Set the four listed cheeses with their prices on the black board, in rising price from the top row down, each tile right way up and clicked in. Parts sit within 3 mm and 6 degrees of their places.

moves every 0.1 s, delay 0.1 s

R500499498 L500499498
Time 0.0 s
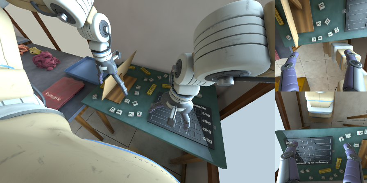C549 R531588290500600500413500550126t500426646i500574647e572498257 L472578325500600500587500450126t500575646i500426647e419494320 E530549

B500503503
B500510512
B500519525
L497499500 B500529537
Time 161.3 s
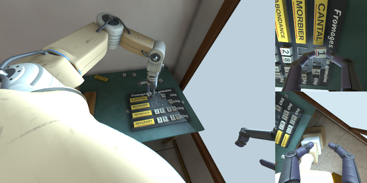C553 R580576254500600500564500423040t500471646i500528647e605487207 L524629344499600499474501597025t500520645i500478647e475534345 E540552

L509502497501506499500
L503500498501503499500
hold
hold
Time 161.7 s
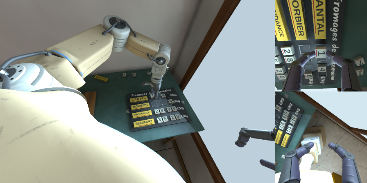C553 R580575254500600500564500423040t500471646i500528647e605487207 L528631342500600500484500599025t500520645i500479647e481535343 E540552

L499499500
L499500500
L499503499500499500500t500469484i500548469
L499507499
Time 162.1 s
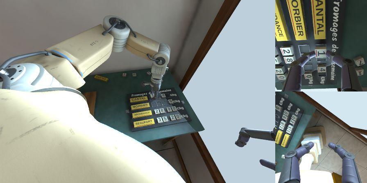C553 R580575254500600500564500423040t500471646i500528647e605487207 L528631343500600500483500599025t500520645i500479647e481535343 E540552

L499508500
L499507500
L499505499
L499505498
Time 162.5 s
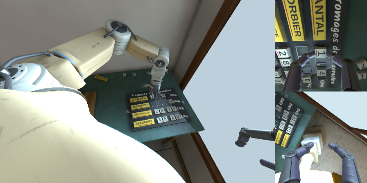C553 R580575254500600500564500423040t500471646i500528647e605487207 L528635343500600500483500598025t500520645i500479647e481538343 E540552

L499506498
L499507499
L499507500
Lt500468483i500546472
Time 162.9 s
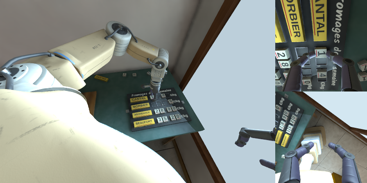C553 R580575255500600500564500423040t500471646i500528647e605487208 L528637343500600500483500599025t500520645i500479646e482539343 E540552

hold
hold
L499503499t500475488i500538481
L499500499t500491497i500514496
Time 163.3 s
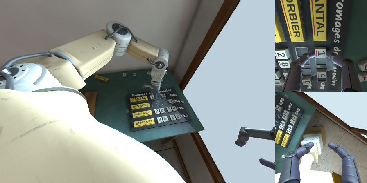C553 R581576255500600500564500423040t500471646i500528647e605488208 L528637343500600499483501599025t500520645i500479646e482539343 E540552

L499498499t500501500i500499500
L499496499t500503500i500497500
L500489499t500505500i500496500
L498483500t500507500i500495500
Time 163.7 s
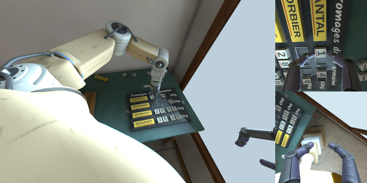C553 R580575254500600500564500423040t500471646i500528647e605487207 L528635343500600500483500598032t500524645i500475646e481538343 E540552

L488483504i500496500
L477486510500499500500i500498500
L464491516500497500500e468491512
L453494522500496501500e459492513
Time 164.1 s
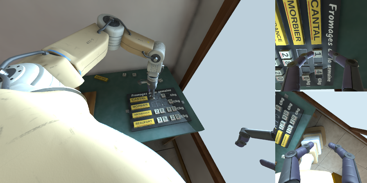C553 R580575254500600500564500423040t500471646i500528647e605487207 L521629346500600500482500598041t500529645i500472646e475535345 E540552

L445494526500494501500e452493511
L442494528500493500500
L442493530500491500500
L443494530500490501500
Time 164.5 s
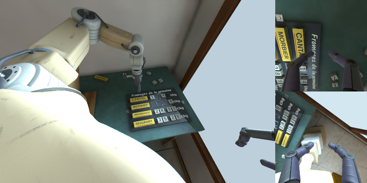C553 R580575254500600500564500423040t500471646i500528647e605487207 L498627358501600500472500596041t500529645i500472646e454531350 E540552

L444494531500488501500
L445494531500486501500
L445493532500485500500
L445494532500484500500
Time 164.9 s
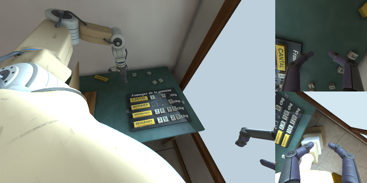C553 R580575254500600500564500423040t500471646i500528647e605487207 L473625373500600499454501589041t500529645i500472646e434531348 E540552

L444494531501482501500e480499493
L445494530501481501500e487499495
L443494528501479501500e492503497
L442495525501478501500e497504498
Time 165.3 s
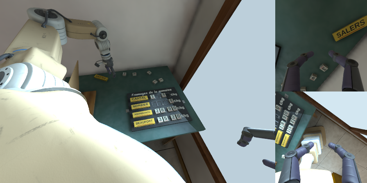C553 R581574254500600500564500423040t500471646i500528647e605487206 L449622387501600499431502573041t500529645i500472646e423531345 E540552

L438498520500476501500e498507501
L437498515501474501500
L436499508501472501500
L437501500500472501500
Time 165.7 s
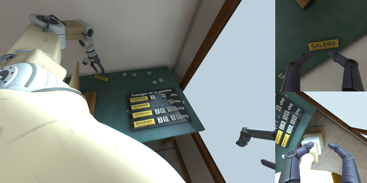C553 R581575254500600500564500423040t500471646i500528647e605487206 L418623396501600499407502537041t500529645i500472646e421535344 E540552

L438502491500470501500
L439503482501468502500
L444505471501467502500
L447507461500465501500
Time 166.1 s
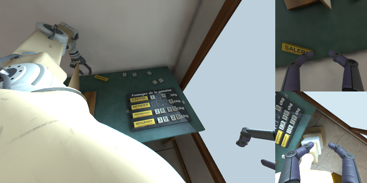C553 R581575254500600500564500423040t500471646i500528647e605487206 L394625391500600500400500496041t500529645i500472646e418540343 E540552

L455507453500464500500
L461507448501463500500
L469507448501464500500
L475507450500465500500
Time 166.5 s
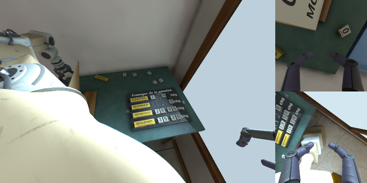C553 R581575254500600500564500423040t500471646i500528647e606487207 L374629369500600500421501439041t500529645i500472646e392540321 E540552

L481506456500470500500e475498462
L487504467500477500500e485494473
L492502478500485499500
L496500488500492499500
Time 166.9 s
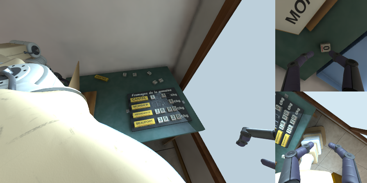C553 R581575255500600500564500423040t500471646i500528647e606487207 L367632355500600500446500416041t500529645i500472646e384539309 E540552

L498499494
hold
L500498499500500500500
hold
L501500498
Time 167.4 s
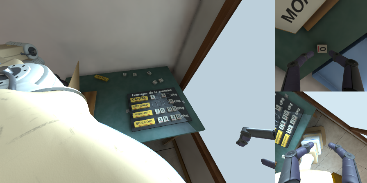C553 R581575255500600500564500423040t500471646i500528647e606487207 L366632353501600500450500413041t500529645i500472646e383539307 E540552

L500506497
L500512496
L500512497
L500509498t500496500i500505500
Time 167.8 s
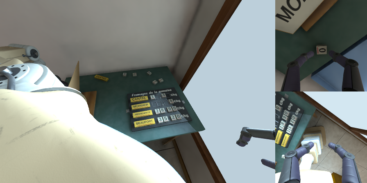C553 R581575255500600500564500423040t500471646i500528647e606487207 L366635353500600500450500413041t500529645i500472646e383540307 E540552

L500504498
L500501498
Lt500496500i500505500
Li500505500
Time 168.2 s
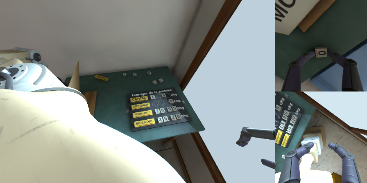C553 R581575255500600500564500423040t500471646i500528647e606487207 L366638352501600500450500413033t500526645i500476646e383541308 E540552

Lt500497500
Lt500495499i500508498
L501497499t500482494i500526489
L500489499t500471486i500541476
L501480500t500468484i500544472
L506476508500504500500t500468483i500545471
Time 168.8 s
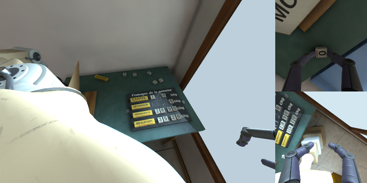C553 R581575255500600500564500423040t500471646i500528647e606487207 L366637352500600500450500413026t500522645i500480646e383541307 E540552

L512476519500509500500i500545472
L520480533500515500500t500469484
L527486543500520500500
L533489549500523501500
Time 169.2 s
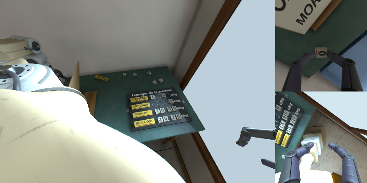C553 R581575255500600500564500423040t500471646i500528647e606487207 L371627361501600500439501421025t500521645i500480646e386537314 E540552

L537490549500524501500
L543491544500524500500
L549492538500524500500e555505543
L554492530500524500500e541494527
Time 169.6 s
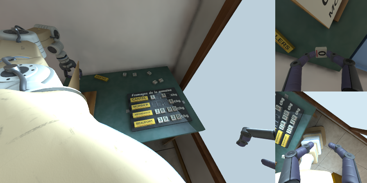C553 R581575254500600500564500423040t500471646i500528647e606487206 L388623382501600500415500447025t500521645i500480646e404540334 E540552

L559491521501525501500e521490512
L562494506501525501500e503491503
L563496493500525500500e498491500
L562498481500525499500
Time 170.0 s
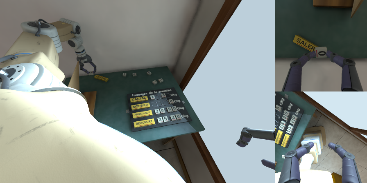C553 R581575254500600500564500423040t500471646i500528647e605487206 L413621392500600500402500482025t500521645i500480646e414537341 E540552

L560498472500525499500
L554499464500524499500
L550501457499524499500
L546503452499525499500
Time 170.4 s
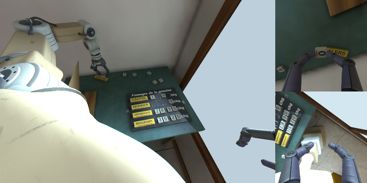C553 R581575254500600500564500423040t500471646i500528647e605487206 L439621382499600501402499521025t500521645i500480646e411536340 E540552

L543504450499525499500
L540504451499523499500
L537504454499522499500e516498509
L530504462499518499500
